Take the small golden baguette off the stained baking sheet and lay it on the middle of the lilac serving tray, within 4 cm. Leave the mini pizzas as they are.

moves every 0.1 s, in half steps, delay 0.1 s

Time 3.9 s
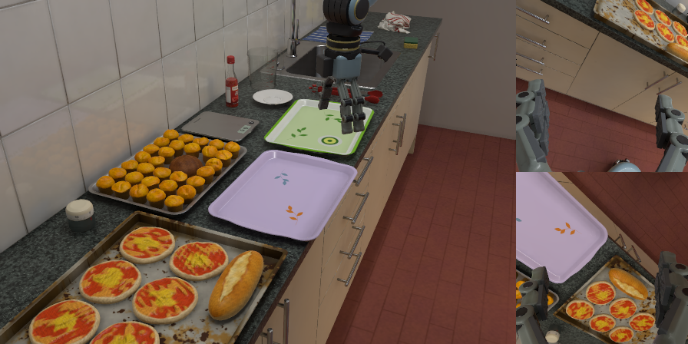C530 R537610493501600501535500406104e596520537 L549642303425550543525461589104e663624312

hold
R493504493489510504500
R483512479472526510500
R474520470462538513500
R468524467460544510500 L502498502
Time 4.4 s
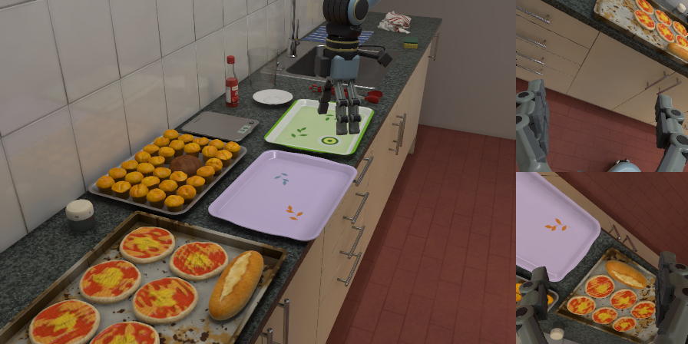C530 R535611491496599489524490403104e598527541 L549642302425550543525460588104e663624312

R467524465462544509500e527634536
R469520465467540505500e525688522
R470516467475534502500
R474516472480530499500
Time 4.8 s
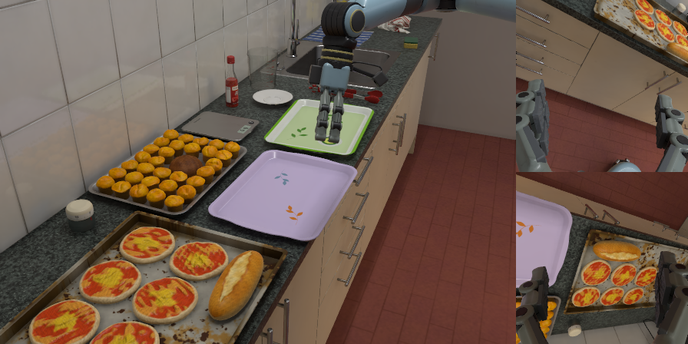C530 R529616485484593467496467406104e603555548 L549642302425550543525461589104e663624312

R477518474482528499500
R475518474482530499500
R463524462477546493500
R445536447468562483500
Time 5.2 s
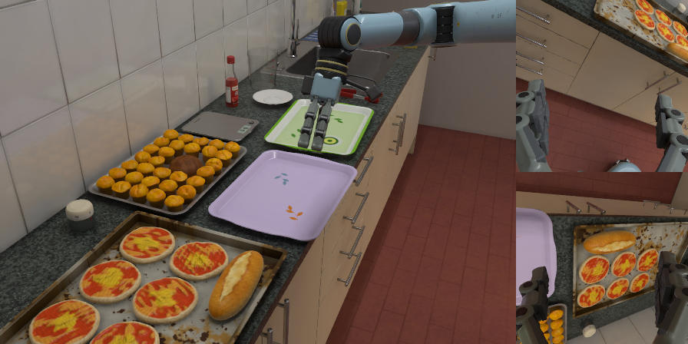C530 R524620479478589460476455414104e604575545 L549642302425550543525461589104e663624312

R434546438465574475500
R431550433468576469500
R432550429471578465500
R432552429471578463500
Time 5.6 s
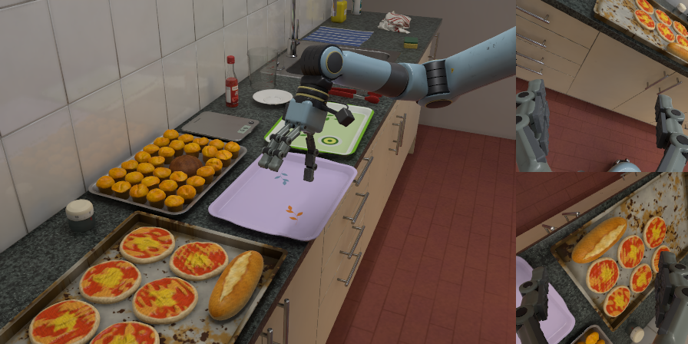C530 R510630467472584453430448450104e598604526 L549642303425550543525461589104e663624312

R431552431471576463500
R429552433471576463500
R434550438472572468500
R441544445476564472500
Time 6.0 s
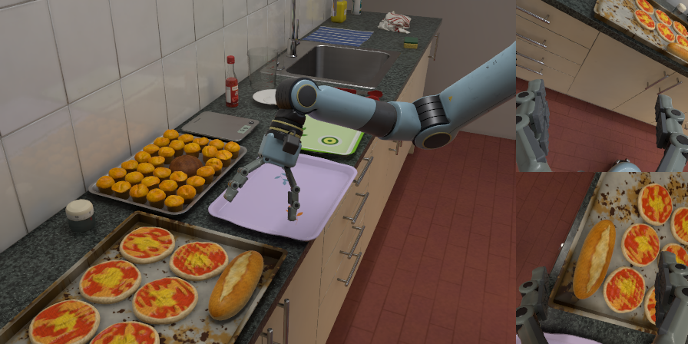C530 R494643452468582452405470512104e588617496 L549642303425550543524461589104e663624312

R452536457481554477500
R462526468486542482500
R478516483493526491500
hold
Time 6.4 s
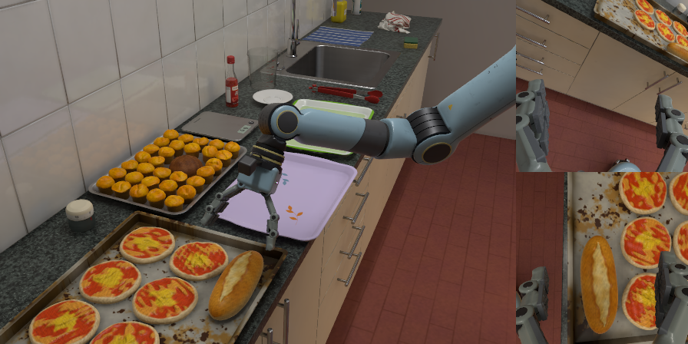C530 R487649444465582454410485541104e584617486 L549642303425550543525461589104e663624312

hold
hold
hold
hold
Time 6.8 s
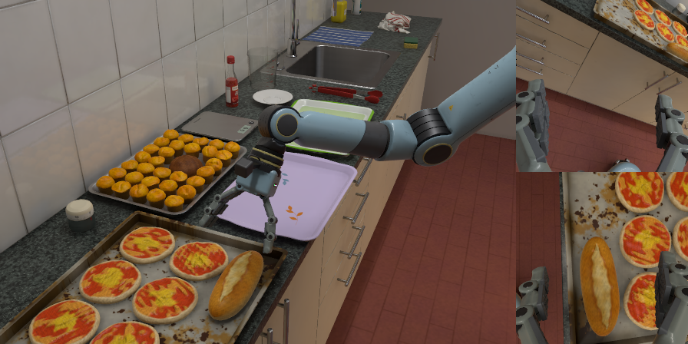C530 R486649444464582455411485543104e584617485 L549642303425550543525461589104e663624312

R499522508500498500470
R496548514500496500500
R495576518500494500500
R494586515500492500500
R496588512500492500500
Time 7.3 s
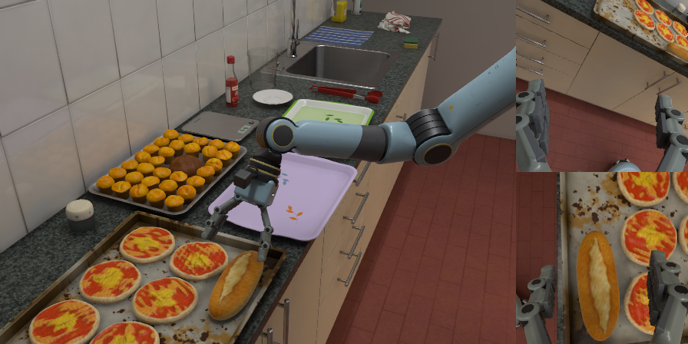C530 R486658447465582454410485541086e584617485 L549642303425550543525461589104e663624312

R499580508500494500500
R502568502
R502556500
R500540500
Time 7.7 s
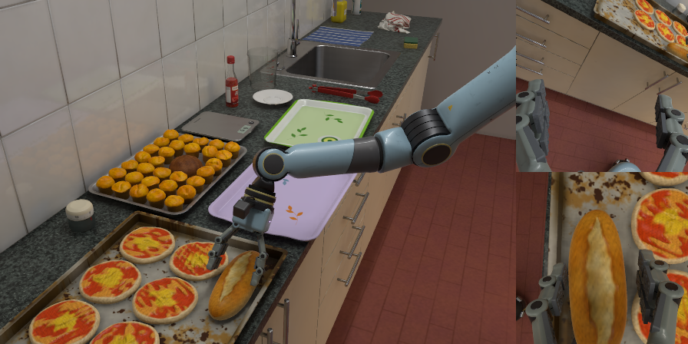C530 R485674449468581452408486537074e582616482 L549642303425550543525461589104e663624312

R500528500
R500516500
R500506500500498500500
hold
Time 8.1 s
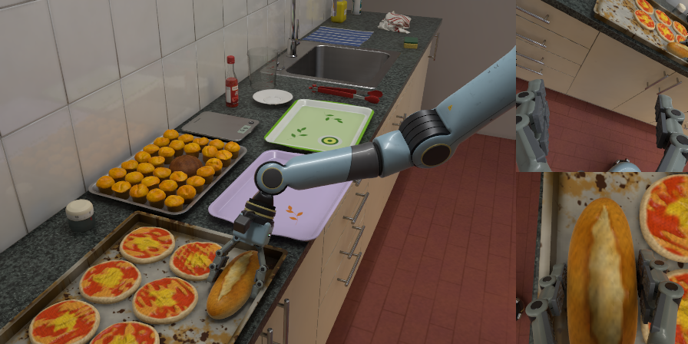C530 R485681449467581452408485538074e581615480 L549642303425550543525461589104e663624312

R502498500
hold
hold
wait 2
R500498500500500500484
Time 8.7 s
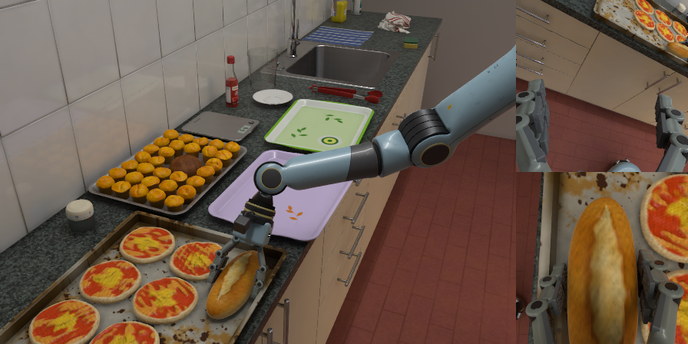C530 R485681449468581452408485537074e581615480 L549642303425550543525461589104e663624312

hold
hold
R502500500
hold
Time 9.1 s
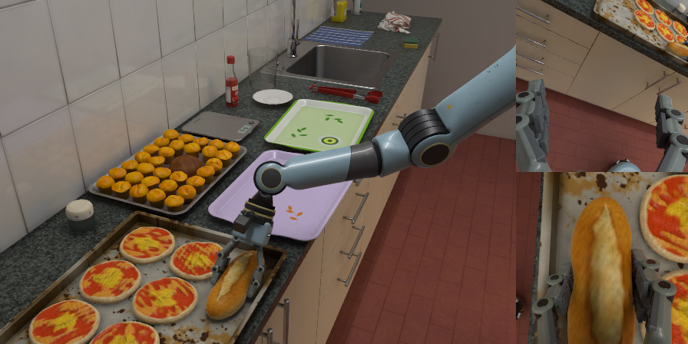C530 R485681449468581452408485537059e581615480 L549642303425550543525461589104e663624312

hold
R500490500
R500476500
R501456504
R503440508
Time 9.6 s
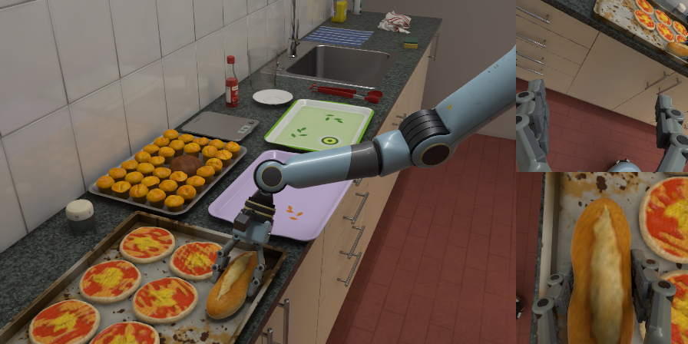C530 R485679449468582452408485537059e581615480 L549642303425550543525461589104e663624312

R504434513500502500500
R506442515
R506460513
R501480508
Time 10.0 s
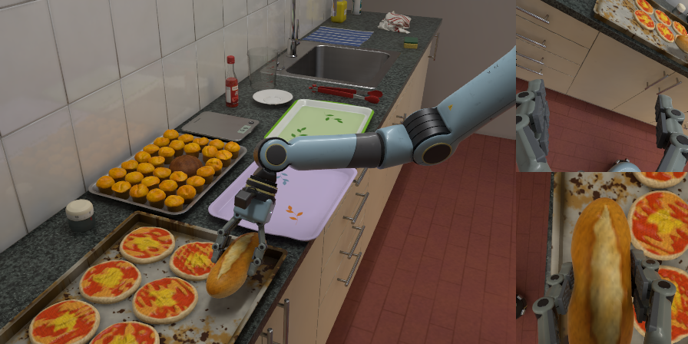C530 R486667451467582452408485537059e584617485 L549642303425550543525461589104e663624312

hold
hold
hold
R510494526500504500500
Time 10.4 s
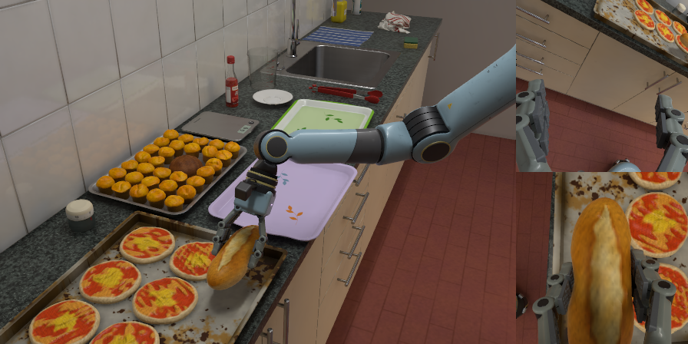C530 R486665452468582452408485537059e584616486 L549642303425550543525461589104e663624312

R518492555500508500500
R527492589500514500500
R533492606500520500500
R537494619500528500500
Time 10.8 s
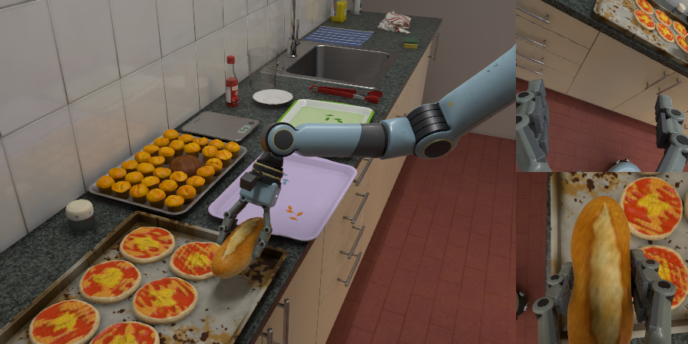C530 R489664461465582454411485542059e588617495 L549642302425550543525460588104e663624312

R539494621498532500500
R539496623498536500500
R539498623500538500500
R539502623500538498500
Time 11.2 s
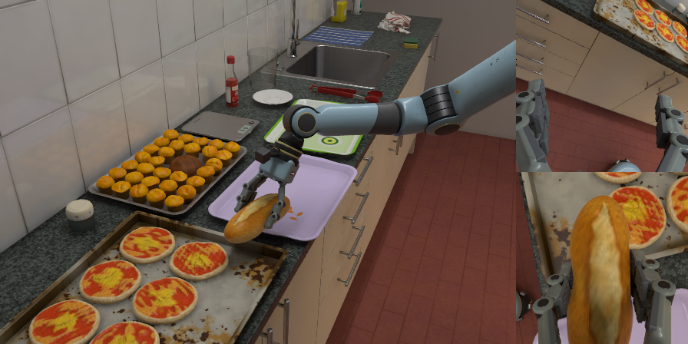C530 R497662486456582463422485561059e601614517 L549642303425550543525461588104e663624312

R539502623500538498500
R541506623500536498500
R541510623500534500500
R541520623500528500500
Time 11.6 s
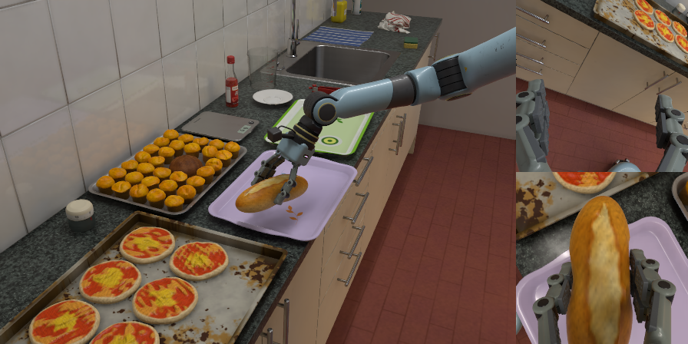C530 R505662511448582477441485579059e611601536 L549642303425550543525461588104e663624312

R537528617500524498500
R532540598500516498500
R525550576
R517556549
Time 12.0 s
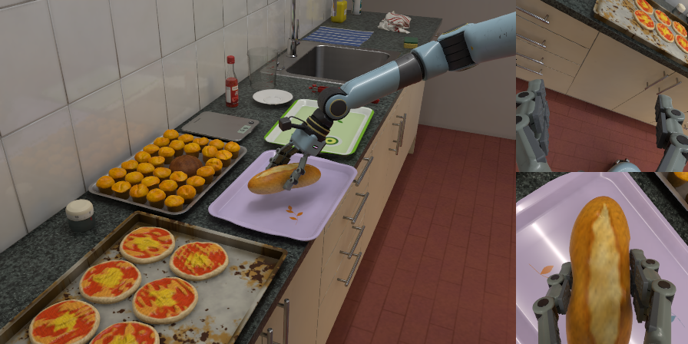C530 R512669536445582486456485589059e617590545 L549642303425550543525461589104e663624312

R510554526
R505546509
R502534502
R500516500
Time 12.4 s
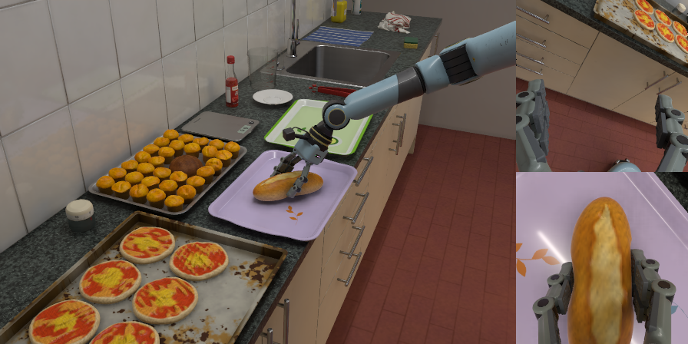C530 R514678541445582486456485589059e617597541 L549642303425550543525461589104e663624312

hold
hold
hold
R500504500500502500537
hold
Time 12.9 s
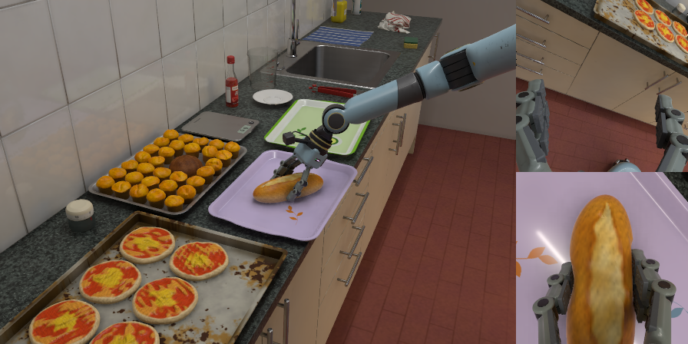C530 R514680541444582486456485589059e617599540 L549642303425550543525461589104e663624312

hold
hold
L500498500
hold
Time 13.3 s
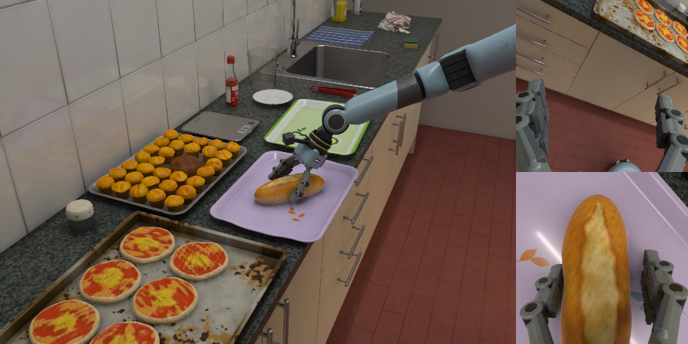C530 R514680541444582487457485589094e617599540 L549642303425550543525461589104e663624312

R502488498
R500468500
R496442499
R491420493
